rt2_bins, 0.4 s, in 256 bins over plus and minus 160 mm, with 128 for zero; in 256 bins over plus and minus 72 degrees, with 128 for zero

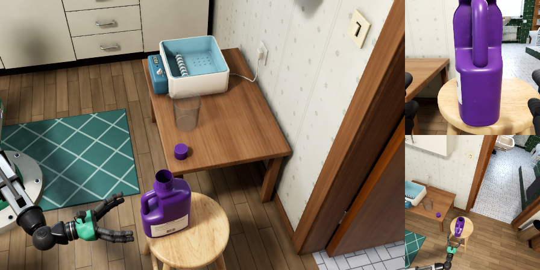R 626 -606 133, 100 9 0, 9 -100 0, 126, tips 18 -74 147, 18 74 147, -18 74 147, -18 -74 147. Camera 668 -1299 1274, 19 64 -74, 97 -24 4

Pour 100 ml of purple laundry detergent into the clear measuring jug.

0 158 120 128 128 128 130 0 128 130 128 128 126 128 128 126 128 128 130 128
